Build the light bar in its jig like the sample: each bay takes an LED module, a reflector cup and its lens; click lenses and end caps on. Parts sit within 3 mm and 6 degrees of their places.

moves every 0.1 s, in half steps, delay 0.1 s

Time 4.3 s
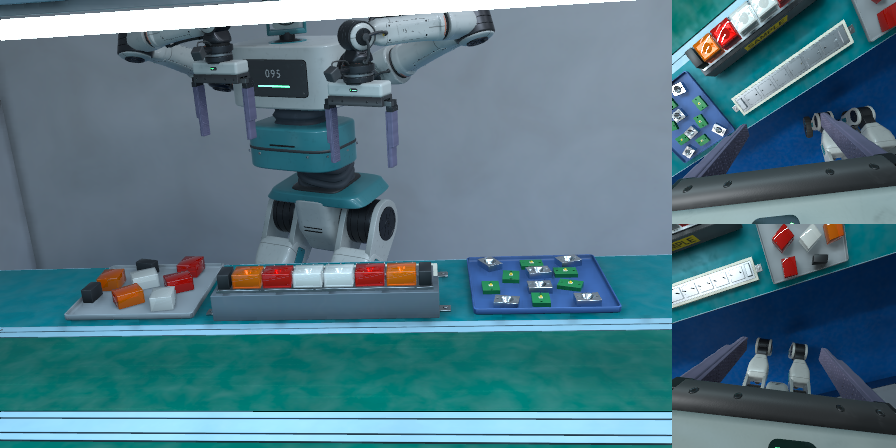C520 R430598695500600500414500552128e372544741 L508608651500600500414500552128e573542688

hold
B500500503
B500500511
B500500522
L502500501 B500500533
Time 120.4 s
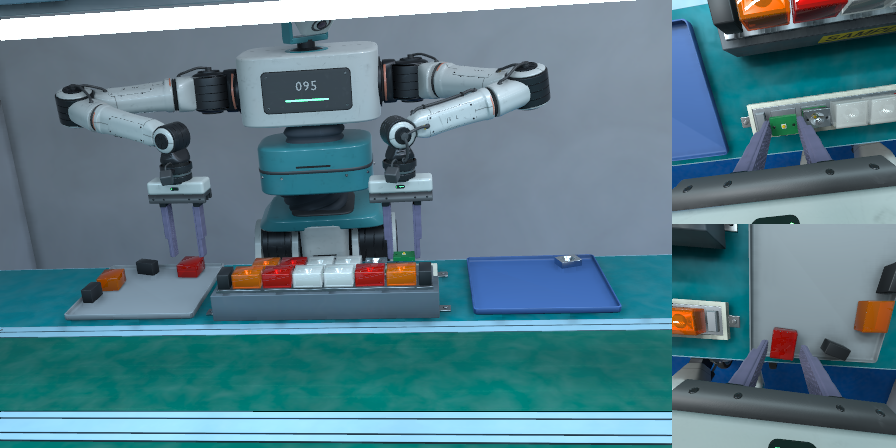C520 R407654652500600500402500519056e345573693 L526655630501600500401501510045e595573653

L500510500
L500508500
L500508500
L500510500e501500498
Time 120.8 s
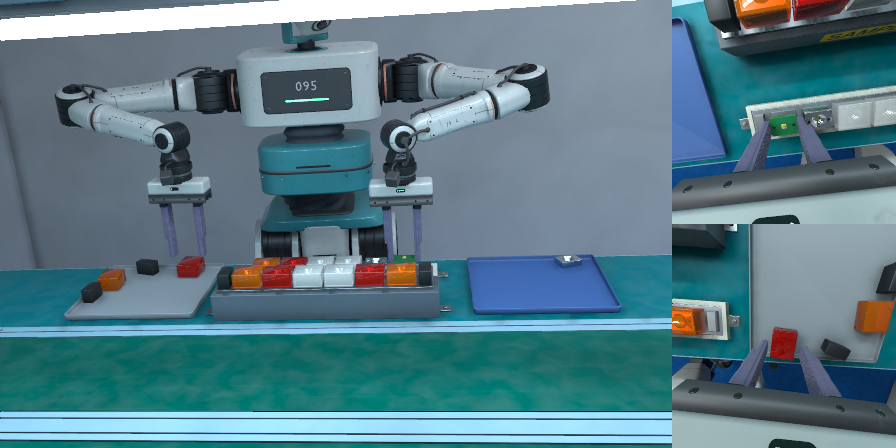C520 R407654652500600500402500519056e345573693 L526657630501600500401501510045e595574652

L500510500e500498500
L501508498
L500510500
L500510500
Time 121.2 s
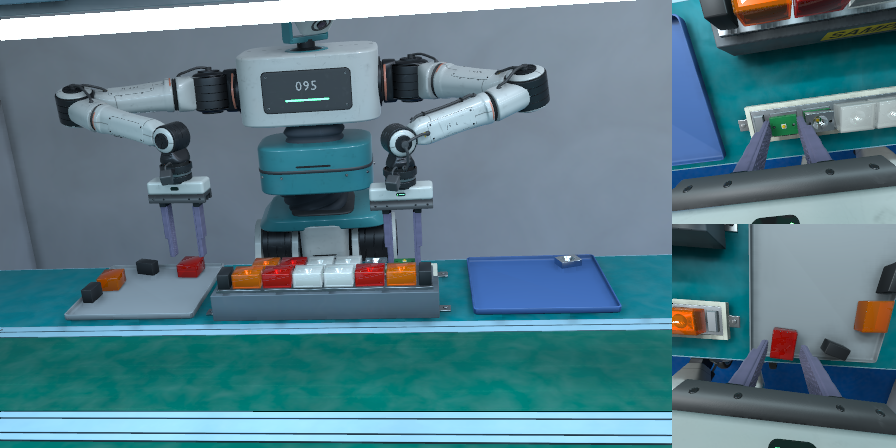C520 R407654652500600500402500519056e345573693 L526660630501600500401501511045e595574652

L500510500
L502508501
L502504501
L500502500500500500510
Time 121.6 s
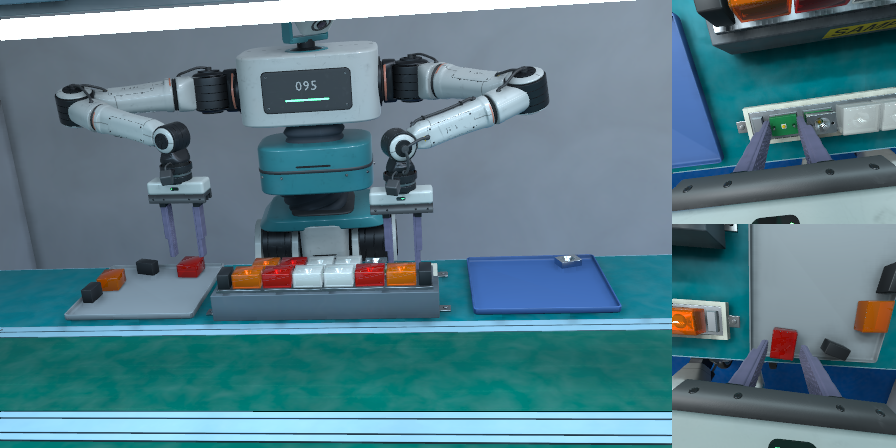C520 R407654652500600500402500519056e345573693 L526662630501600500401501511045e595575652

L500502500500500500504
hold
hold
hold
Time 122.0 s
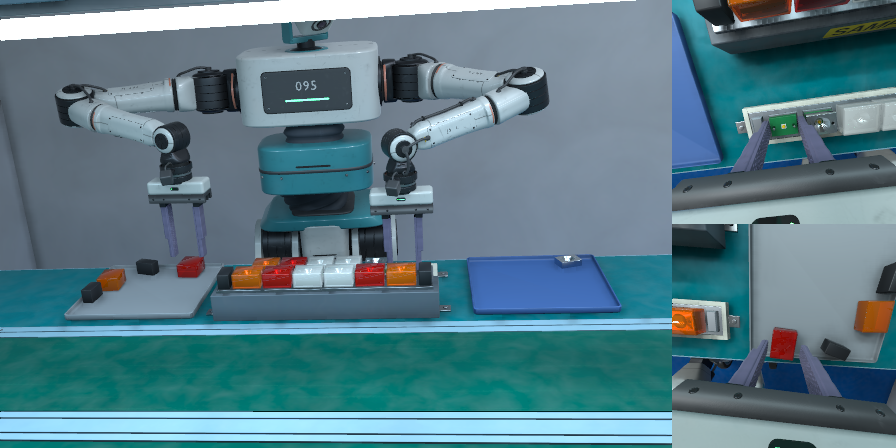C520 R407654652500600500402500519056e345573693 L526662630501600500401501511049e595575652

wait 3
L500480500
L504460500
L520452499500498500500
L539456500500496500500
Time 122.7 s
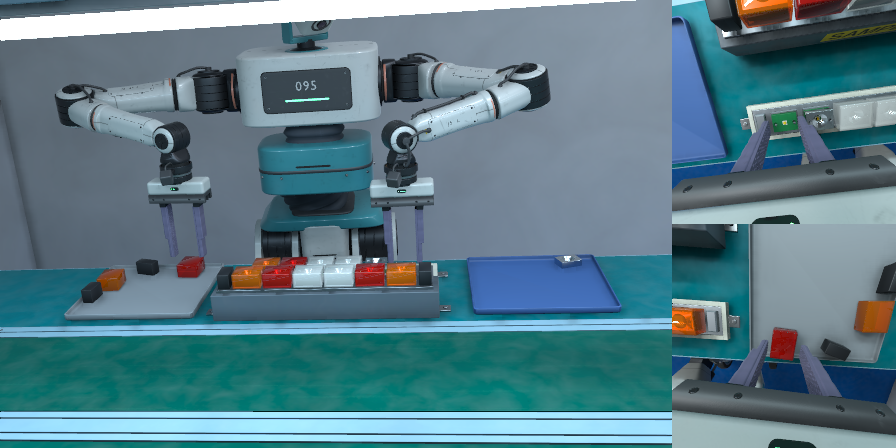C520 R407654652500600500402500519056e345573693 L528655630500600500400501510049e597572654

L569472500500492500500
L593486499500490500507
L603496500502490501500
L605500501500490500500
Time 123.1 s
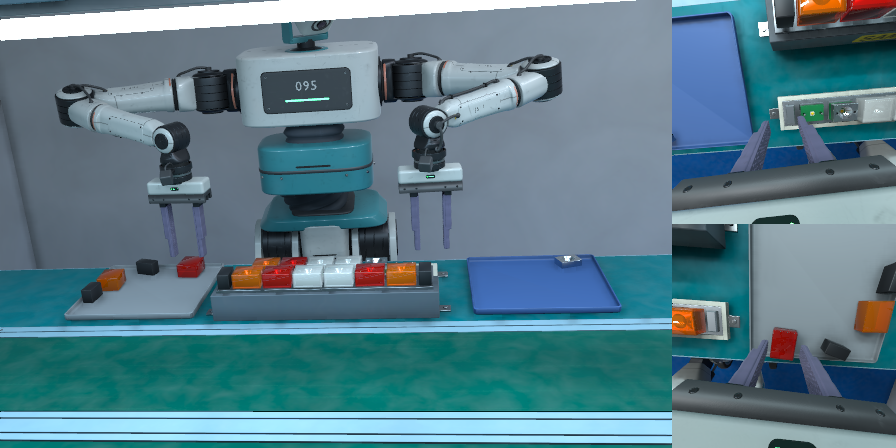C520 R407654652500600500402500519056e345573693 L543650630500600500400500504051e606572666

L605502501501490498500
L604504499501488498500
L604506499501488498500
L606508499501490498500
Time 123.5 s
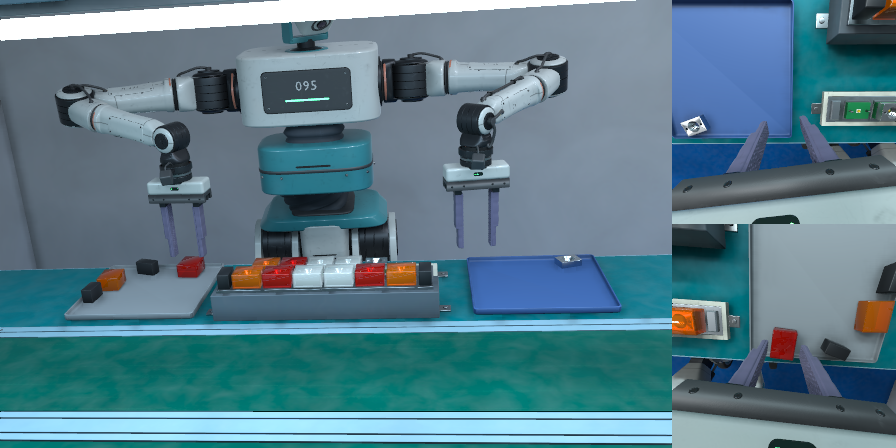C520 R407654652500600500402500519056e345573693 L570651630500600500400500495056e615574689

L604508499501490498500
L603510500499488497500
L603512500499488497500
L601514500500490500500
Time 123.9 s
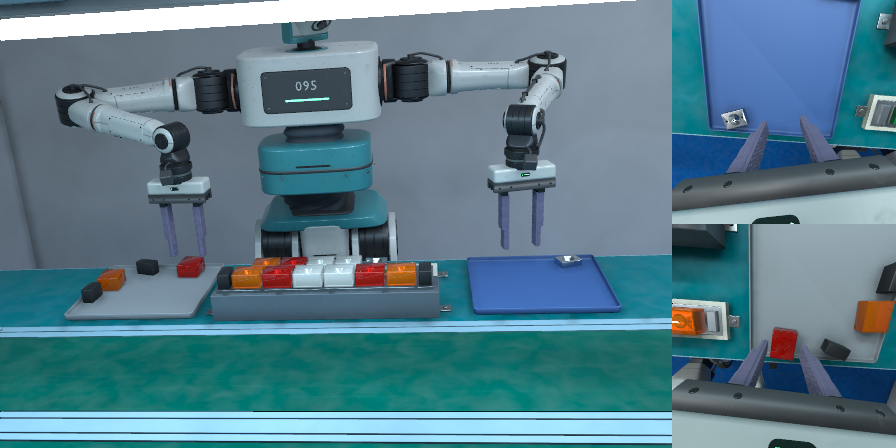C520 R407654652500600500402500519056e345573693 L593654630500600500401500486056e617574700

L591514500500490500500
L578516499499490497500
L558516500499490497500
L539516499
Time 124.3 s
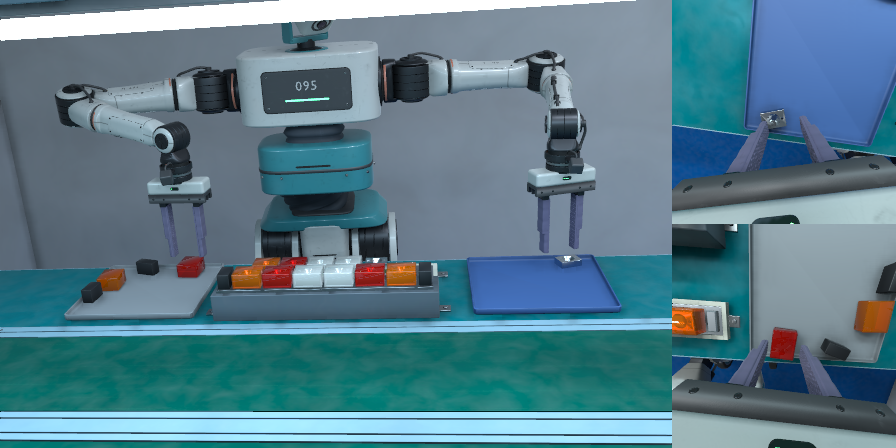C520 R407654652500600500402500519056e345573693 L610657630500600500402500479056e618574703

L520510499501496498500
hold
hold
hold
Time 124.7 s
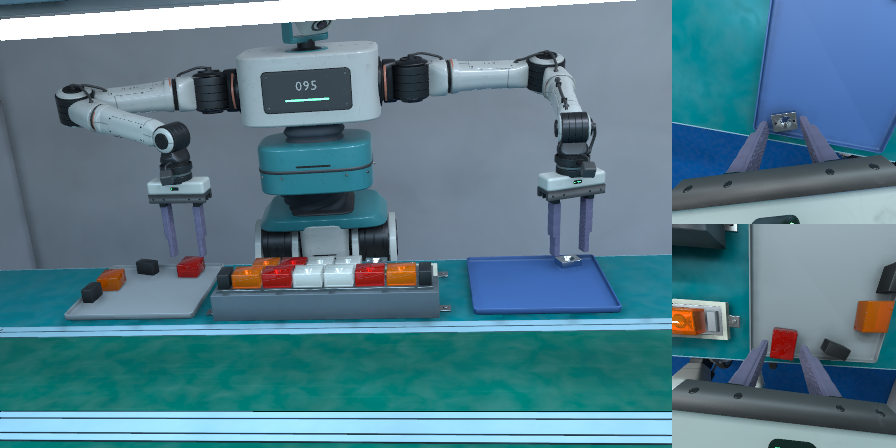C520 R407654652500600500402500519056e345573693 L613658629500600501403500477056e617574702

hold
R500508500 L500510500
R499518502 L500520500
R499528502 L500524500
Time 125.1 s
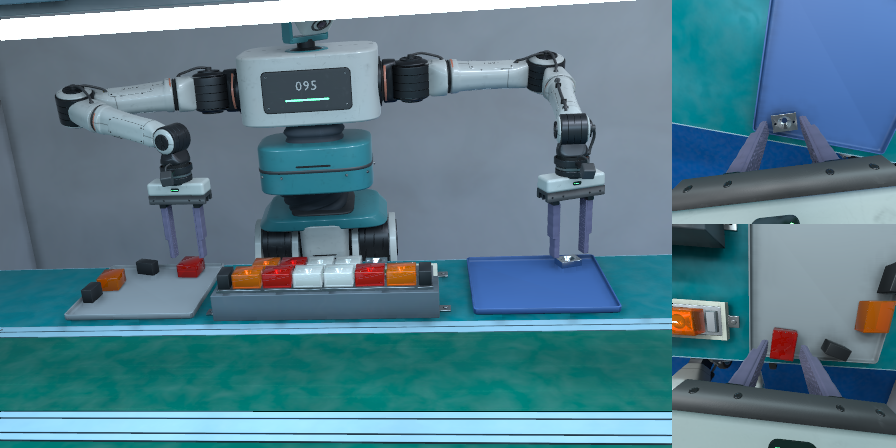C520 R407656652500600500402500519056e345574693 L613660629500600500403500477056e617574702

R499532502 L499524502
R500522500 L500516500
R500508500 L500508500
R500502500
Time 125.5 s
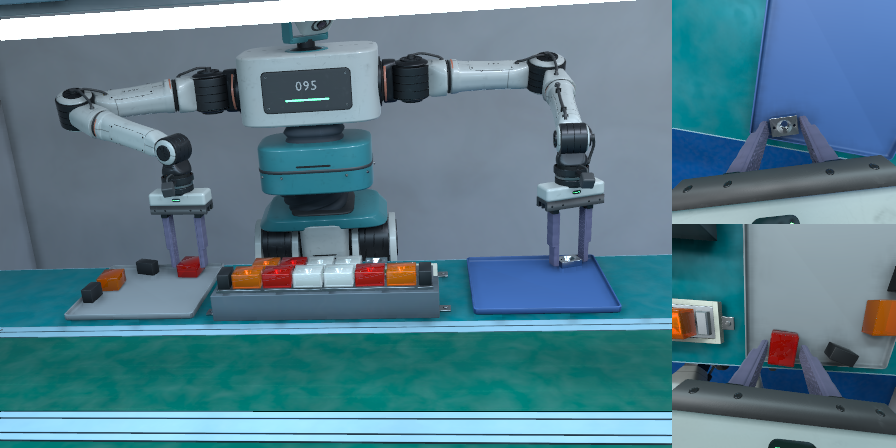C520 R407661652500600500402500519056e345575692 L613664629500600501403500477056e617575701

hold
R500500500500500500460 L500500500500500500460
R500500500500500500460 L500500500500500500460
R500500500500500500460 L500500500500500500460
R500500500500500500460 L500500500500500500460
